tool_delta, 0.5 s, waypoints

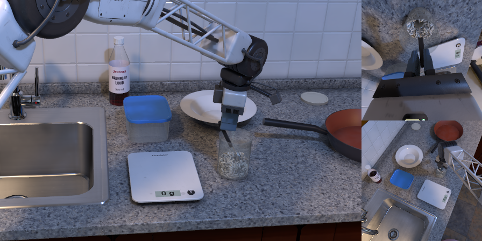R 145 655 1259, -8 100 1, -8 0 -100, 12. Camera 1694, 2 46 89, 100 -4 0

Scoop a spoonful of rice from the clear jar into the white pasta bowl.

R503500507500502500488
